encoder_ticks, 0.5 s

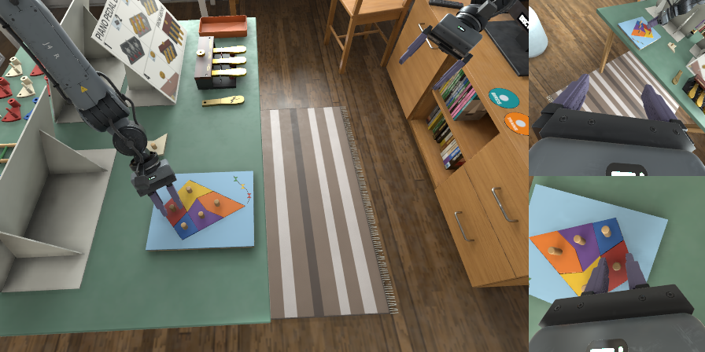R joints 13 76 -81 87 11 -12 -91, 330 -538 818, 53 -3 -84, -6 -100 0, 32. L joints 37 53 -56 96 -52 18 -137, 456 144 1028, 5 -82 -58, -97 -17 16, 94. Torso joints 587. Camera 717 -476 1494, -42 25 -87, 55 84 -2
2198,2914,1125,3040,2172,1908,1012,32,2472,2655,1410,3141,1461,2249,487,94,587

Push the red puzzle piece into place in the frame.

2191,2991,1129,3138,2174,1885,1019,32,2472,2655,1410,3142,1461,2248,487,94,587
